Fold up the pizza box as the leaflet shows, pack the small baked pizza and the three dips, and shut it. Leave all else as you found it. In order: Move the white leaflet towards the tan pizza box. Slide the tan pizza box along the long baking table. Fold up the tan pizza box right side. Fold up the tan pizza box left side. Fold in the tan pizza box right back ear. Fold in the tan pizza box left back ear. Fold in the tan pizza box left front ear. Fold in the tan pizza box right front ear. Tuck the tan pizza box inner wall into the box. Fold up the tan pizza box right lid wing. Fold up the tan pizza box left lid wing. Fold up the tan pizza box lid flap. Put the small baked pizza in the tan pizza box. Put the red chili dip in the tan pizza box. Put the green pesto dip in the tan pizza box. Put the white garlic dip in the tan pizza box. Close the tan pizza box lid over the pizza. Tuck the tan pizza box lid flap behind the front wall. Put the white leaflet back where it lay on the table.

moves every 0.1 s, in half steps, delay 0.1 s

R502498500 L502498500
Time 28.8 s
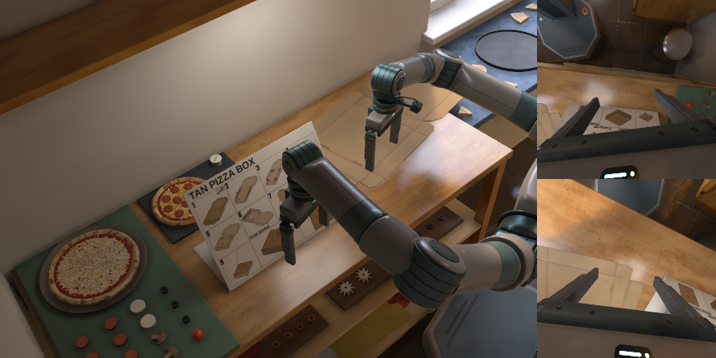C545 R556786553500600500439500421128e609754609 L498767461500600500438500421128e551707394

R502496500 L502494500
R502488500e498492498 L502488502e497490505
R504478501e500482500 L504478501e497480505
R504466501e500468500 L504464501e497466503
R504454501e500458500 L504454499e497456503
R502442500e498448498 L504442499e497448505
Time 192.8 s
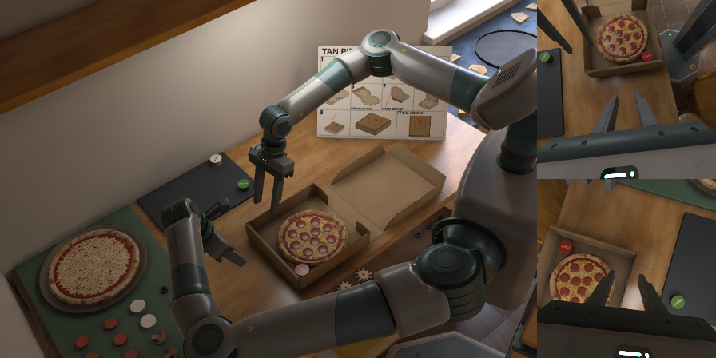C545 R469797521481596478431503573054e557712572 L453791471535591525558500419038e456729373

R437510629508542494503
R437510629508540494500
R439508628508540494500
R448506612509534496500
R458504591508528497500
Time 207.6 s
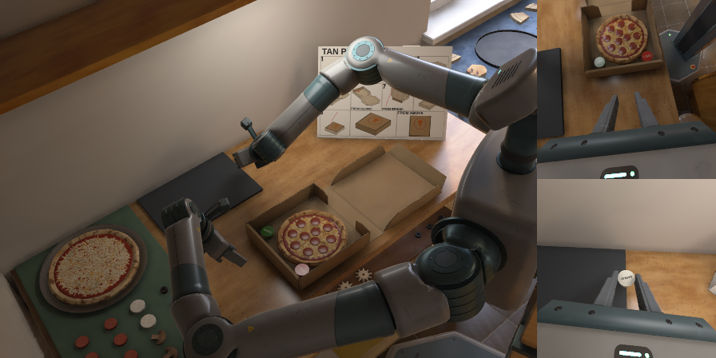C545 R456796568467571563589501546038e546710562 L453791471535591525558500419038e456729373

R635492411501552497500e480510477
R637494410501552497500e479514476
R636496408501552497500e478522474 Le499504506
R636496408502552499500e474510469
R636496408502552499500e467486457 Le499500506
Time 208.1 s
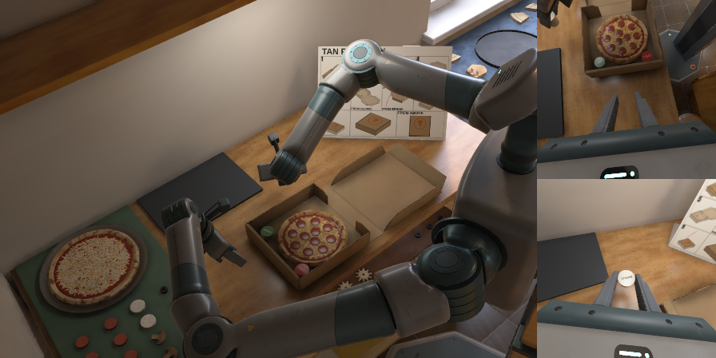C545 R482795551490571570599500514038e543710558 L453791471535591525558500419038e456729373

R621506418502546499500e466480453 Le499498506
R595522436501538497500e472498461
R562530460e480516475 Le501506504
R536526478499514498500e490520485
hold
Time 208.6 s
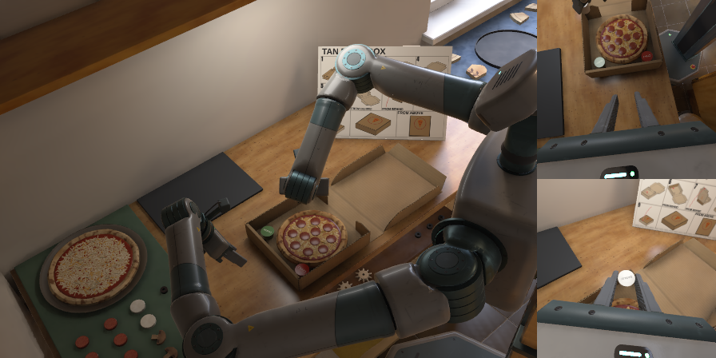C545 R503797537509570570599500486038e538709552 L453791471535591525558500419038e456728373

hold
hold
hold
hold
hold
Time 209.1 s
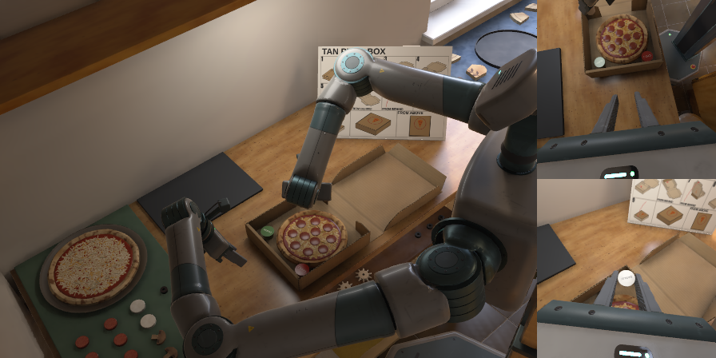C545 R505799535512571570599500484038e537710551 L453791471535591525558500419038e456729374

hold
R501500502
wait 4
R501520502
R499542503
R499560503
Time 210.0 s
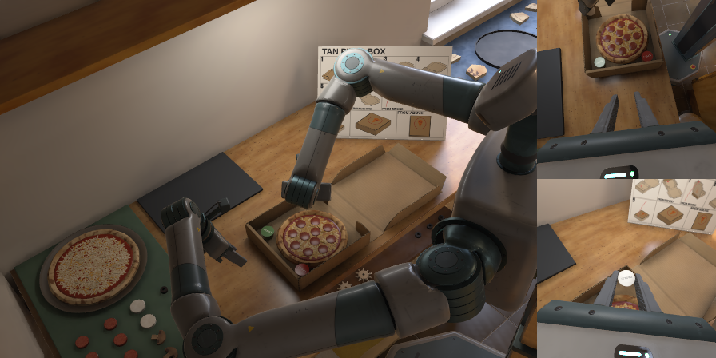C545 R504800536512571570599500484038e537711551 L453791471535591525558500419038e456729373

R499566503
R501560502
R503548501
R503530501
R503516501500500500506
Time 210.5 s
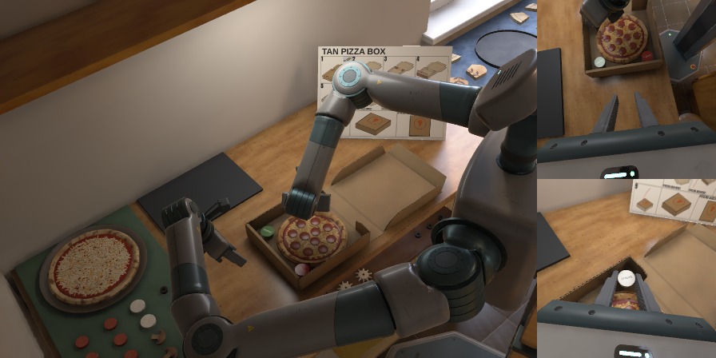C545 R504812536512571570599500483038e537719549 L453791471535591525558500419038e456729374

hold
hold
hold
R503498501
hold
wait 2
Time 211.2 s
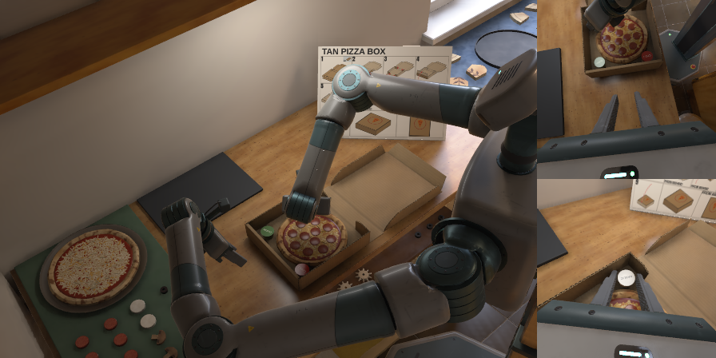C545 R504814536512571570599499484044e537721549 L453791471535591525558500419038e456729374

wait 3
R503480501
R503460501
R503432501
R506414501498498501508e507436514 Le499500506
R518404505495494503500
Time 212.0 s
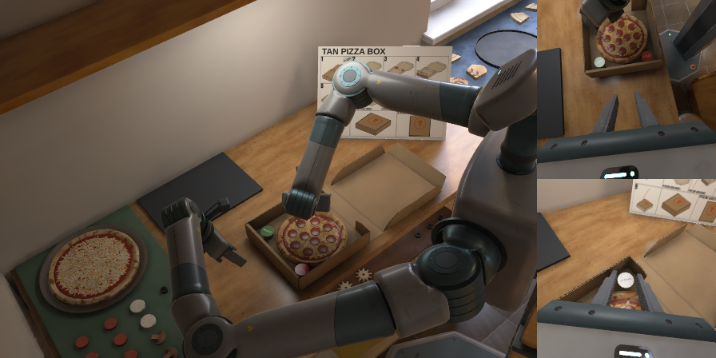C545 R504809536512571570599500484044e537718550 L453791471535591525558500419038e456729374

R531406510489488505504 L509496503
R552430520481480508500 L545496520
R568458526473472511504 L586496538498500504500
R579480528470468513500 L620496552
R585492530468468514504 L634496559496500505500
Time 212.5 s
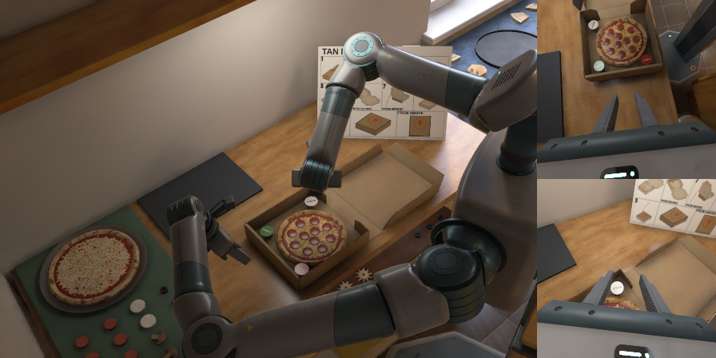C545 R510794538502577564600503493060e546704561 L458791474534591524558500419038e455729375

R586496527467468515500 L640496560
R584498525467466515504e660488609 L640496560498500504500
R586498524466466513500e676494601 L640496560
R588498523468466514503e690496592 L641494559498500504500
R588496523468466514500 L642496561
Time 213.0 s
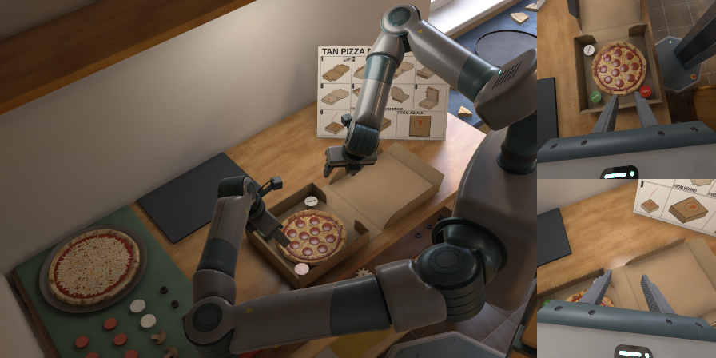C545 R526793544481588544598514515068e574700584 L484790486531592522558500419038e455731386

R587496521467466515504 L642494561498500504500
R587496521466466513500 L641496559498500504500
R585494522466466513504 L640498558496500505500
R588494520467466515500 L639504553494500509500
R588494520467466515504 L638508551492500510500
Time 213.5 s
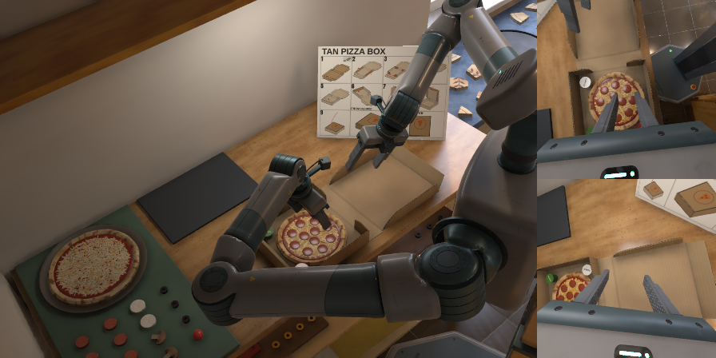C545 R543792549466593517591527532079e619702597 L511790498528594520558500419038e456732408

R587492518468466517500e746546457 L638512547490500514500
R588492520468466517505e730550437 L637518545490500517500
R592492522469468518500 L636520541488500518500
R597494526469468518505 L634524538487500521500
R605496531468472521500 L633524536486500522500
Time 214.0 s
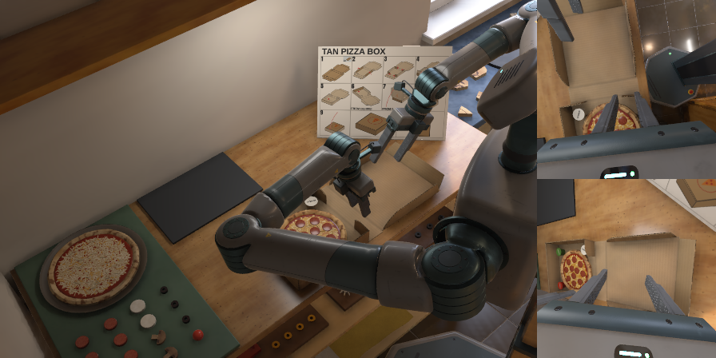C545 R561792554457589487578544544088e667710590 L539793508519597514558500419038e466732438

R613500535471476525506 L632524534486500522500
R618506539473482525500e636542394 L616522533487500521500
R621512539479488526505 L597518526490500517500
R619516540481492525500 L564510517493500512500
R617520542483496526504e582542406
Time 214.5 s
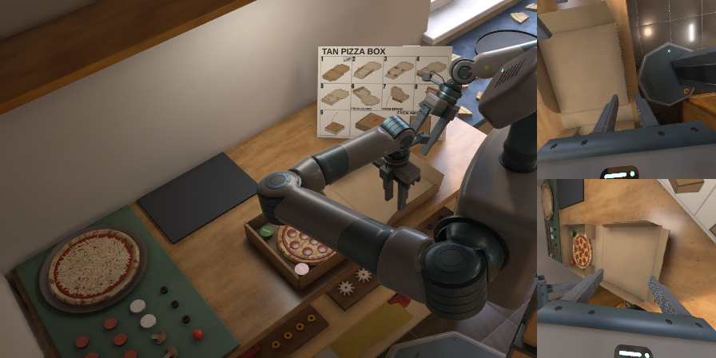C545 R583793562448577464564563544104e699719570 L563798516506600504559500419038e487732467

R605518538486498522500e561538423
R588516530488500518500e542536440
R558510519
R532506508496500505500
hold
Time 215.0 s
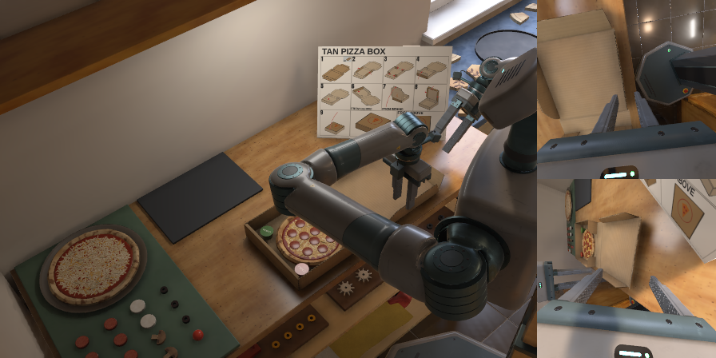C545 R603797569438565456553576538108e711726554 L567799517503600502559500419038e492731471

R503498498
hold
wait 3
R498498497 L499498496
hold
hold
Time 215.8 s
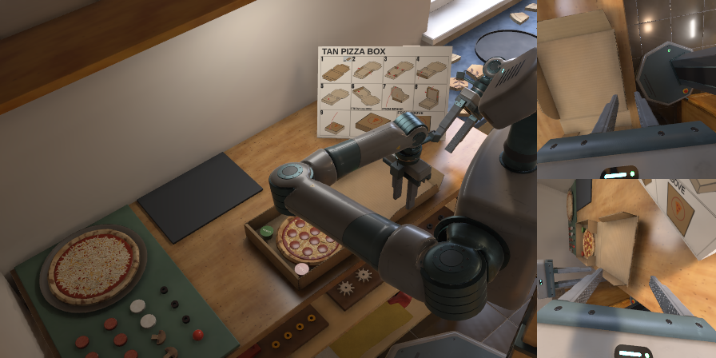C545 R604797570438565456553576537108e712726553 L567799517503600502559500419038e492731471

hold
hold
R501498497 L498522501500500500495
L496546505500498500493
L494566506
L497572502
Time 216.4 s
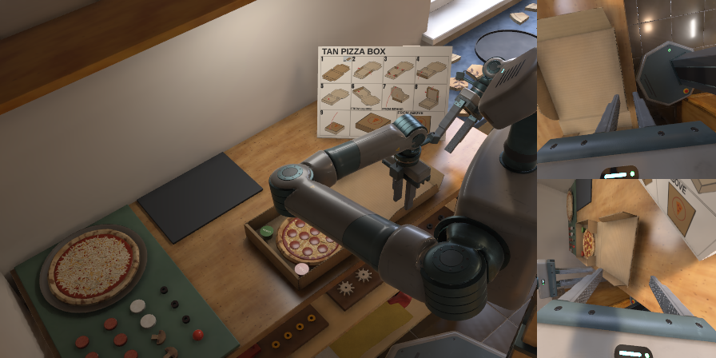C545 R604797570438565456553576537108e712726554 L566801517503600502559500419031e492733471

R501498497 L498564501
L499552498
L501532497
hold
L502506499
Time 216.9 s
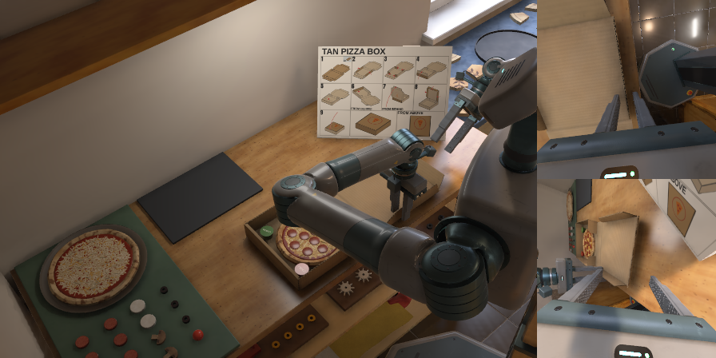C545 R604797570438565456553576537108e712726554 L566813518503600502559500419031e493740470

L502502499500500500469
L501500497
L501498497
hold
L501496497502500499500
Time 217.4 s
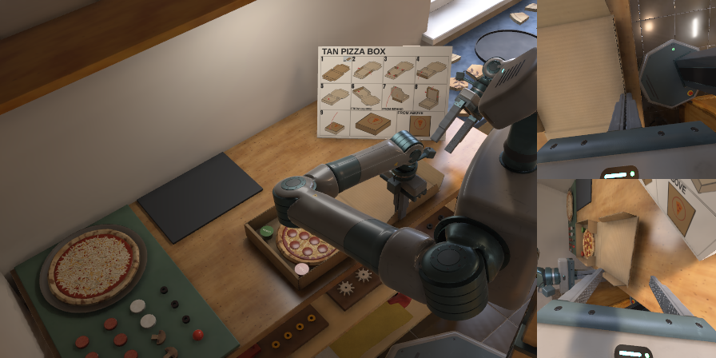C545 R604797570438565455553576537108e712726554 L566814518503600502559500419002e494740470

L499490496506500494500
L498482497512500485500
L496470493519500475500
L492462491525500466500
L488456489528500462500
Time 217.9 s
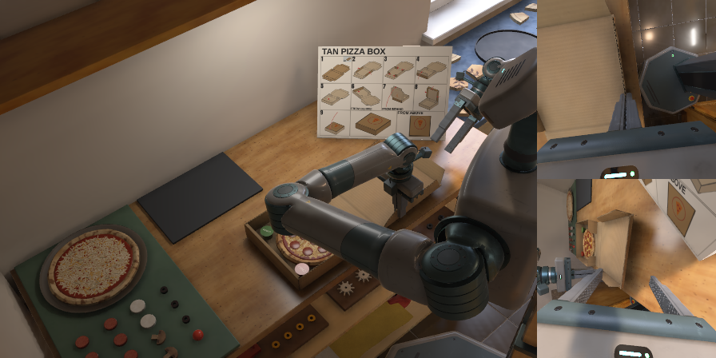C545 R604797570438564455553576537108e712726554 L566812518512599509559500419002e489741465

L487454487528498459500
L484454487530498458500
R498498497499500503500 L483456485530498458500
R476500490496498508500 L480458485531498457500e444544371
R447500483490498514500 L479458483531500457500
